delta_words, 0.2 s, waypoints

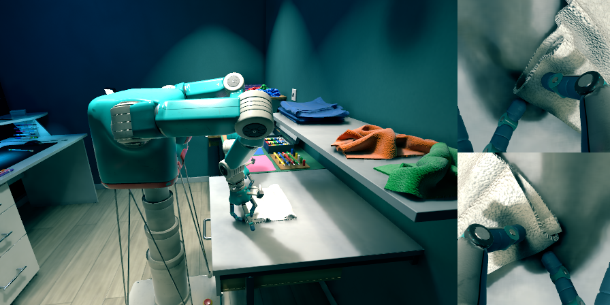R 45 530 773, 22 98 1, -95 21 -22, 26, tips 0 -19 123, 96 0 108, 0 21 123, -95 0 110. L 54 529 985, 22 98 0, 96 -22 -16, 25, tips 0 19 122, 96 0 109, 0 -20 123, -95 0 110. Base. Camera 1298, -1 33 94, 100 3 0

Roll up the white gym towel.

R right 0 close 7t500504501i500500500m500496500r498500499 L down 1 tipaway 0 close 7t500497501i501500500m500504500r498500498 B500500500
